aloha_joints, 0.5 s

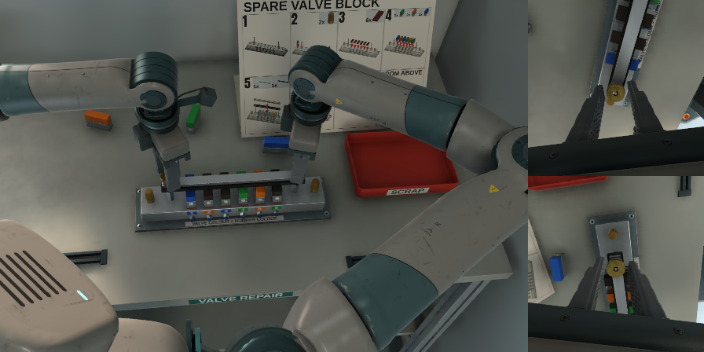R joints 113 63 -113 117 -83 83 158, 515 -368 924, 0 0 -100, -96 28 0, 36. L joints 90 2 -85 95 90 -95 -154, 517 -118 923, 0 0 -100, -92 -39 0, 36. Torso joints 636. Base. Camera -112 -177 1854, 55 -11 -83, -11 -99 5
[1.575, 0.032, -1.488, 1.660, 1.578, -1.651, -2.686, 0.28, 1.964, 1.106, -1.979, 2.050, -1.444, 1.440, 2.759, 0.28, 0.636, 0.000, 0.000, 0.000]

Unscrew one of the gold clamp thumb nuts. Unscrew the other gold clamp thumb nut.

[1.572, 0.031, -1.494, 1.661, 1.575, -1.648, -1.841, 0.14, 1.923, 1.112, -1.934, 2.056, -1.463, 1.457, 1.927, 0.13, 0.640, 0.000, 0.000, 0.000]
